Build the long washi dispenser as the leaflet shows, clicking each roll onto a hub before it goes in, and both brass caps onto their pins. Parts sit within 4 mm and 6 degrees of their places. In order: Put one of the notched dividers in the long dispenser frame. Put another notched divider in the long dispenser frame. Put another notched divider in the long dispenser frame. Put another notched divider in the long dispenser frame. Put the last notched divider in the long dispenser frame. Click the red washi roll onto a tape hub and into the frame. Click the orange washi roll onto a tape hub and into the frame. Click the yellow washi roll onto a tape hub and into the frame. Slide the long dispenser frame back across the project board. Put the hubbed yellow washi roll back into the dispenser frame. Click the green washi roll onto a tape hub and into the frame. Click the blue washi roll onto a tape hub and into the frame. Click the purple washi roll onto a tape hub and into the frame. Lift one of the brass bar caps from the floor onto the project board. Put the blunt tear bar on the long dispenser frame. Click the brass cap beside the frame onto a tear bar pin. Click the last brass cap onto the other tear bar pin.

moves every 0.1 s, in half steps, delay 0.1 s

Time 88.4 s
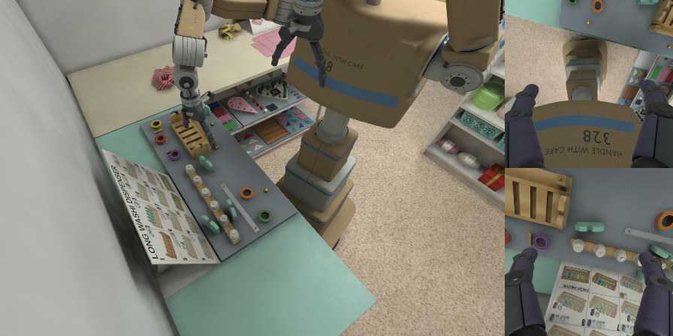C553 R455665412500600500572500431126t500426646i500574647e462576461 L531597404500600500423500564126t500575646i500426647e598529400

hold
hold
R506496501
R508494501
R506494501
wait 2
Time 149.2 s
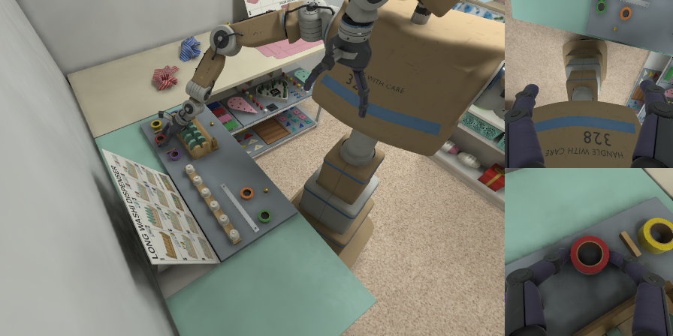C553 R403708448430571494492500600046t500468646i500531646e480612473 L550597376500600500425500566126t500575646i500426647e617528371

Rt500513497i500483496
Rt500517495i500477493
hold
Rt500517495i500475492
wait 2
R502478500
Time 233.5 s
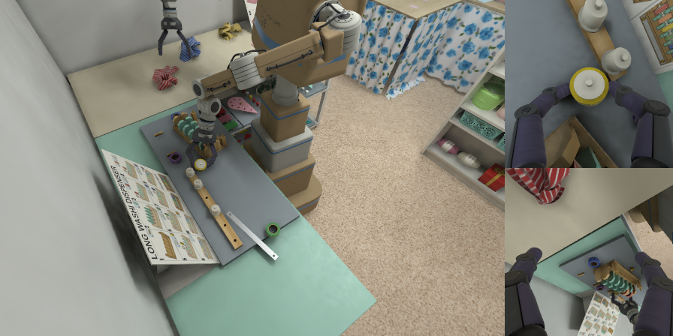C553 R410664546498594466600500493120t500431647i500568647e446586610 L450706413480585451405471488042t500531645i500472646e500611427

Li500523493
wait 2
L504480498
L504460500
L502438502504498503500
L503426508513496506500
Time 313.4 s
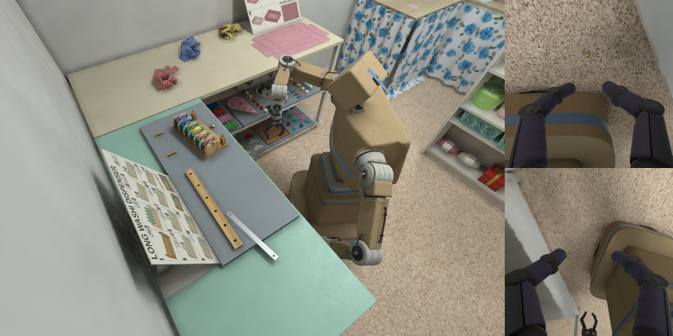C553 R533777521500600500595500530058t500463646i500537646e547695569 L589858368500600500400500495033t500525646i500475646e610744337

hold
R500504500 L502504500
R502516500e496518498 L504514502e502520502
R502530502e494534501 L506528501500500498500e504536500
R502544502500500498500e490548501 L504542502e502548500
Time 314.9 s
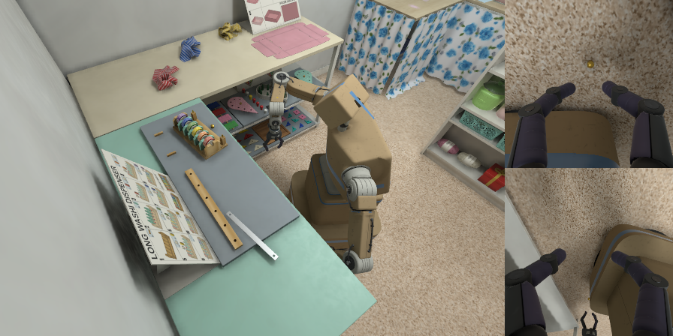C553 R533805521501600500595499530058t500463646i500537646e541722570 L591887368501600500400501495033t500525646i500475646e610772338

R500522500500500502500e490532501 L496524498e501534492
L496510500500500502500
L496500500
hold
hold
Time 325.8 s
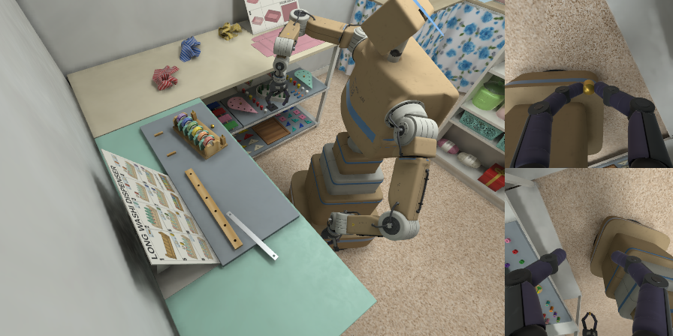C553 R533717521500600500595500530058t500463646i500537646e555636567 L589799369499600500400499495010t500514645i500487646e618688340

R502456502e502458498 L502454502e498458502
R502454502e502458498 L500452502e498458502
R500456502e502458498 L502454500e498458502
R502456502e502458498 L502456500e498460502
R502456502e502460498 L500456500e498460502
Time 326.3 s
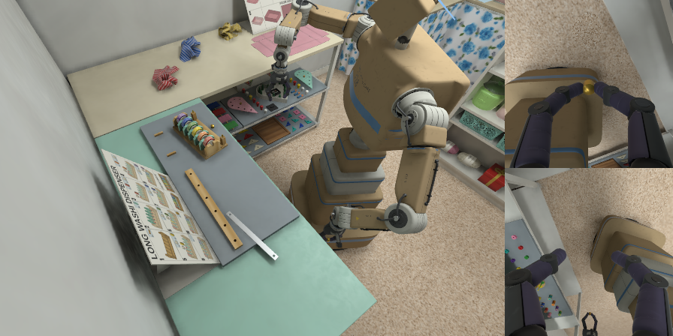C553 R533707521500600500595500530058t500463646i500537646e555627566 L590788369499600500400499495010t500514645i500487646e618679340

R502458502e502462498 L502458500e498462504
R502456500e502458498 L502454502e498458504
R502454500e502456498 L502454502e498458502
R502454502e502456498 L500454500e498458502
R502456502e502460498 L500456500e498460502
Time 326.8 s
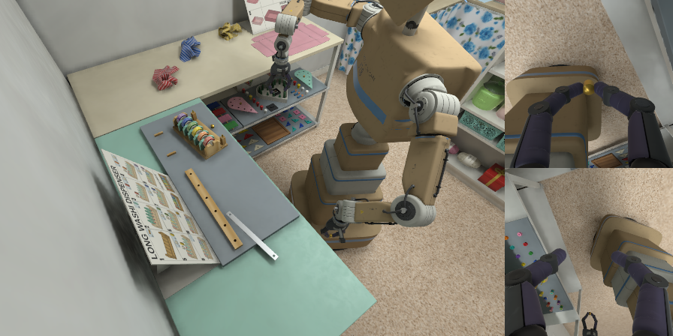C553 R533695521500600500595500530058t500463646i500537646e556615566 L590777369499600500400499495010t500514645i500487646e618667341

R502458502e502460498 L502456502e498460504
R502454502e502458498 L502454502e498458502
R502454502e502456498 L502454502e498458502
R502458502e500460496 L502456500e498460502
R502458500e500460496 L502458500e498460502
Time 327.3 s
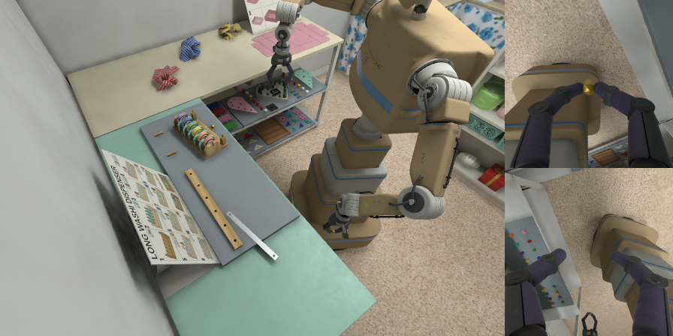C553 R533684521500600500595500530058t500463646i500537646e556604566 L590766369499600500400499495010t500514645i500487646e618656341

R502454500e500458498 L502454502e498458502
R502454502e500456498 L500452502e498458502
R502456502e500458498 L502454502e498460502
R502460502e500460498 L502460502e497462504
R502468502500500498500e500466498 L502468500e495466509
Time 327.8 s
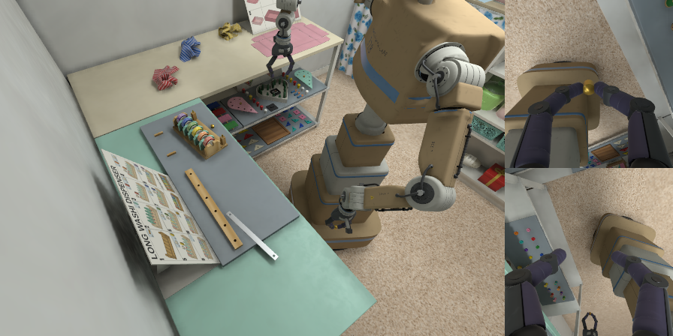C553 R533673521500600500595500530058t500463646i500537646e557593566 L590755369499600500400499495010t500514645i500487646e618645341

R502478502e500476498 L500476500e495476509
R502486502 L500486502
hold
hold
L502494500
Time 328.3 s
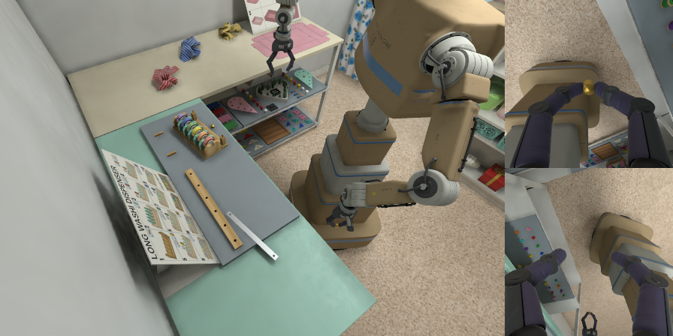C553 R533670521501600500595499530058t500463646i500537646e557588565 L590751369499600500400499495010t500514645i500487646e618639342

hold
hold
L502484500
L502462500
L500432502
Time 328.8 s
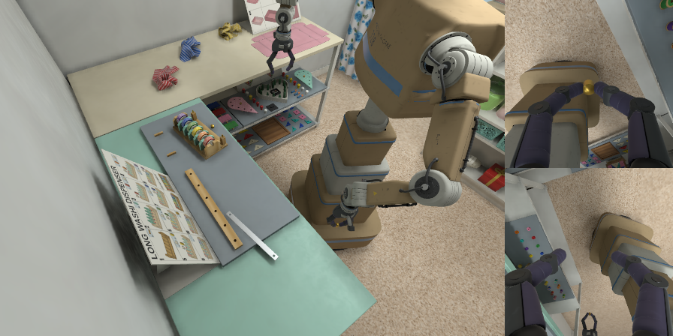C553 R533669521501600500595499530058t500463646i500537646e557588565 L590747369499600500400499495010t500514645i500487646e619637340

L500404502
L500380500
L502368502
L494366503
L484368504
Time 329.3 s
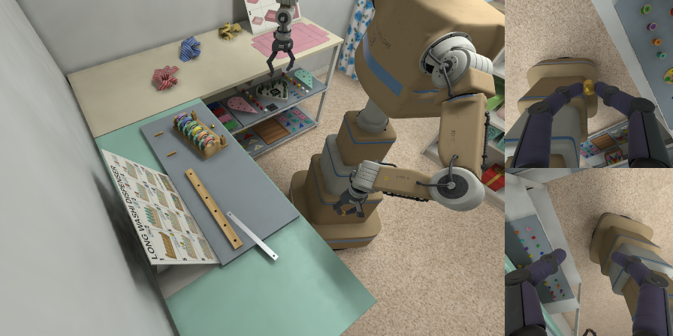C553 R533669521501600500595499530058t500463646i500537646e557588565 L590721369498600500400498495010t500514645i500487646e619625332

L459382507e445456495
L427402511e416462508
L401428514e400466522
L391452517e397470533
L405470516e415476532
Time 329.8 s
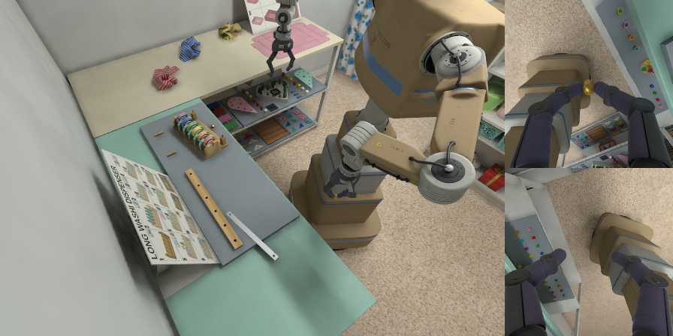C553 R533669521501600500595499530058t500463646i500537646e557588565 L572696372499600500400499495010t500514645i500487646e605613331

L431482512500500498500e439482528
L461490507e464488518
L484496504
hold
hold
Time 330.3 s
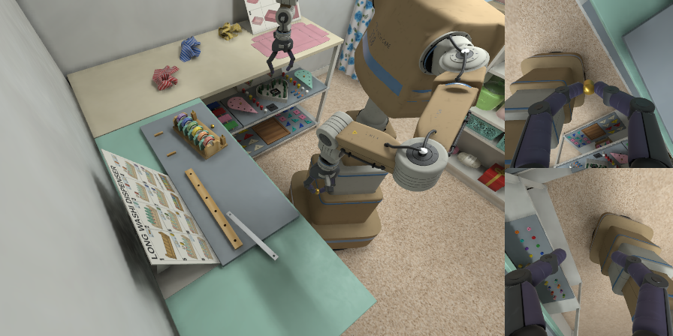C553 R533669521501600500595500530058t500463646i500537646e557587565 L559693374500600500400500495010t500514645i500487646e591609336

hold
B501499500
B506496500
B512492500
B517488501
L498496504 B522485501
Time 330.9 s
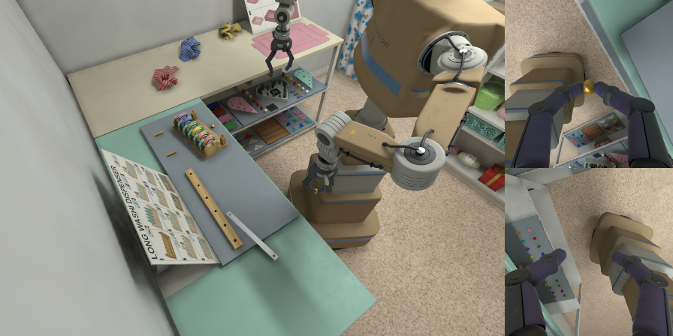C553 R531669522500600500595500530058t500463646i500537646e554588567 L557693375500600500400500495010t500514645i500487646e589609338

B528481502
B533477502
B537474502
B540472502
B543470502
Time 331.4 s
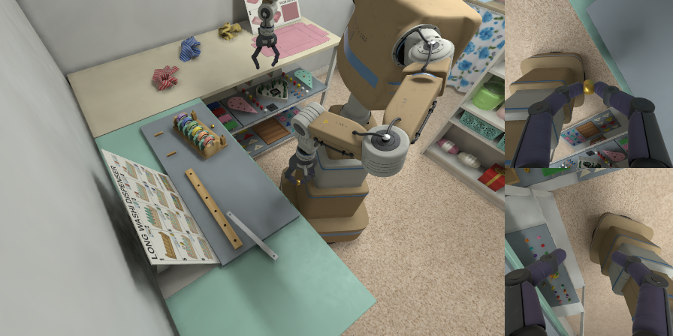C553 R514669531501600500595499531058t500463646i500537646e538588576 L541693385500600500400500494010t500514645i500487646e574609348

B544469502
B545469502
B546468503
B545469503
Li500515494 B543471502
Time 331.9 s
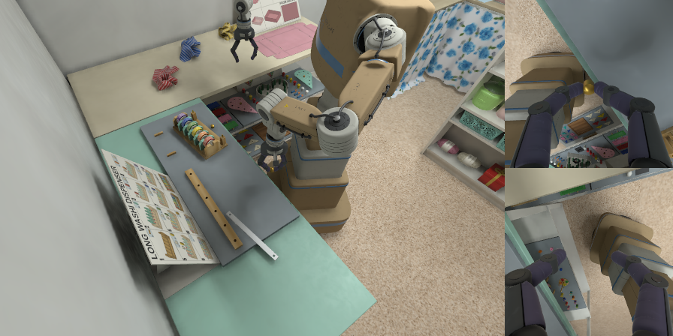C553 R490669545501600500595500532058t500463646i500537646e512587590 L517693399500600500400500493010t500514645i500487646e551609362

B541472502
B538473502
B534476502
B530479501
B525483501
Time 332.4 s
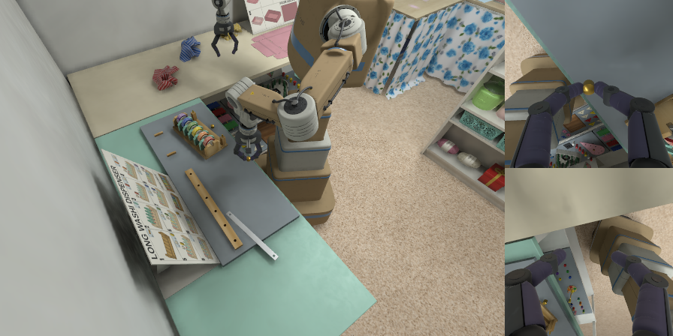C553 R467669558501600500595499533058t500463646i500537646e490587603 L496693412500600500400500493010t500514645i500487646e530609375

B520486501
B513491501
B507495500
hold
hold
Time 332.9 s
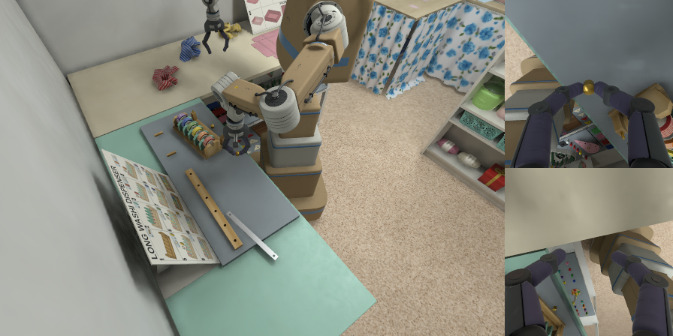C553 R457669563501600500594499533058t500463646i500537646e480587608 L487693417500600500400500492010t500514645i500487646e521609380

hold
hold
hold
hold
hold
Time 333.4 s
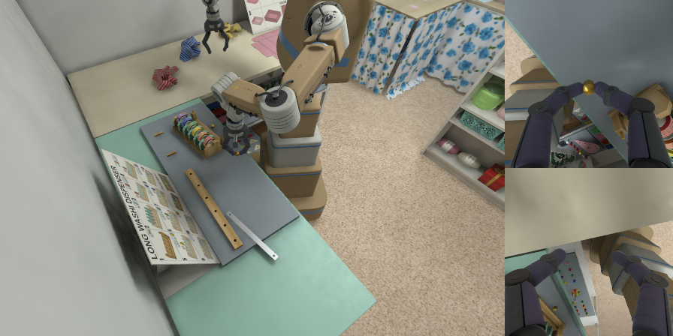C553 R457669563501600500594499533058t500463646i500537646e480587608 L487693417500600500400500492010t500514645i500487646e520609380

L504516502498500502500
L504538502496500502500e489508509
L502546502e485506512
L500542502e489506509
L504524502e493504507
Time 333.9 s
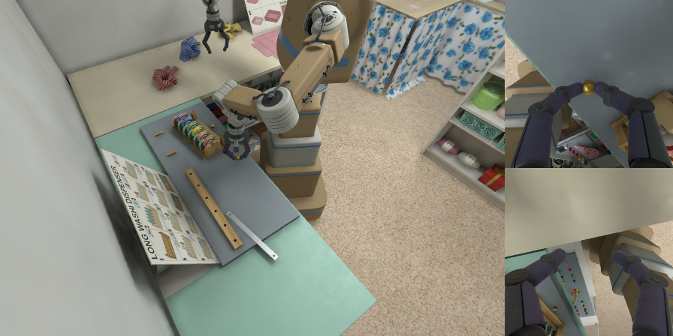C553 R458669563501600500594499533058t500463646i500537646e480588608 L487701417499600498400499492010t500514645i500487646e519610382

L504506502
hold
L502498502
hold
L502502502
L502508502
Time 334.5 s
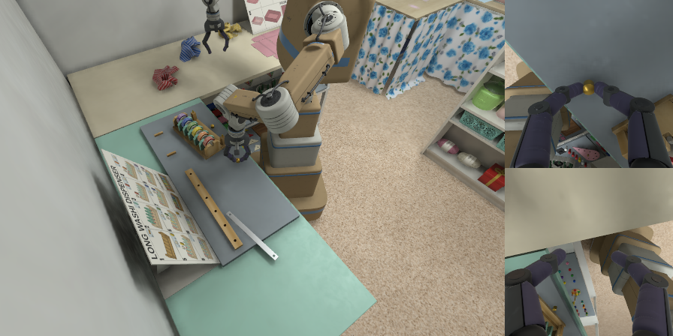C553 R458669563501600500594499533058t500463646i500537646e480587608 L487704417499600498400499492010t500514645i500487646e519611382

L502512502498500500500
L502514502
L500512502
L502508502
L502504500
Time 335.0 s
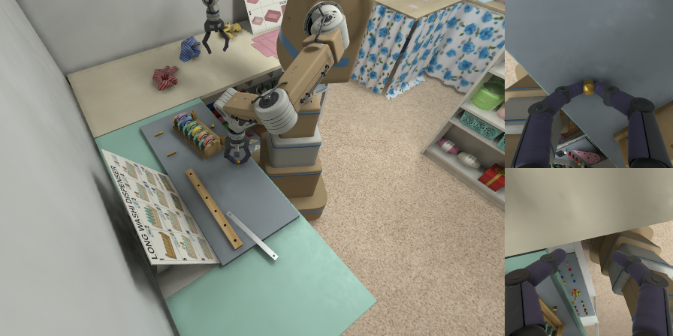C553 R458669563501600500594499533058t500463646i500537646e480587608 L487708417499600498400499492010t500514645i500487646e518613383

hold
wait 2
Lt500495498i500507498
Lt500501500i500501500
Lt500502500i500498500
Lt500504500i500496500
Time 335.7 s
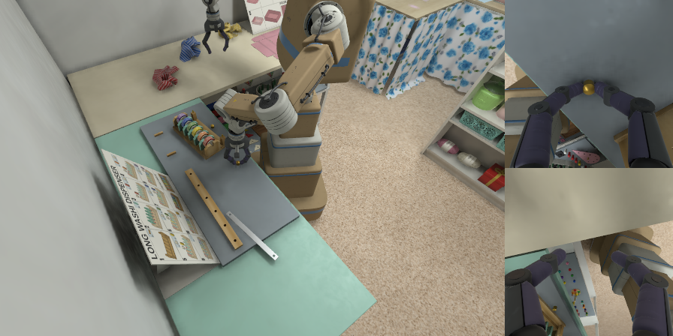C553 R458669563501600500594499533058t500463646i500537646e480587608 L487708417499600498400499492012t500515645i500486646e518613383

Lt500505500i500493500
Lt500506501i500492501
Lt500506501i500492501
Lt500505501i500493502
Lt500505501i500494502
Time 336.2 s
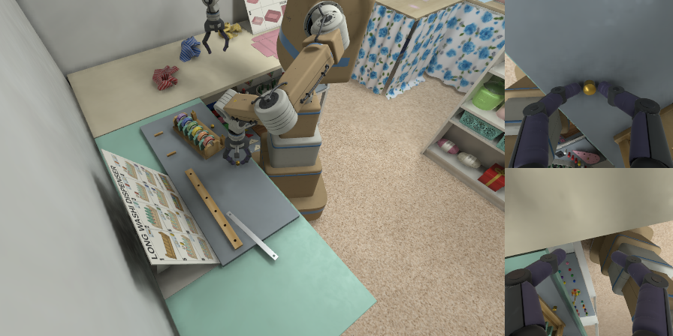C553 R458669563501600500594499533058t500463646i500537646e480587608 L487708417499600498400499492023t500520646i500481646e518613383

Li500494502
Lt500502500i500496501
Lt500496499i500503499
Lt500492498i500509498
L504490502t500489497i500513496
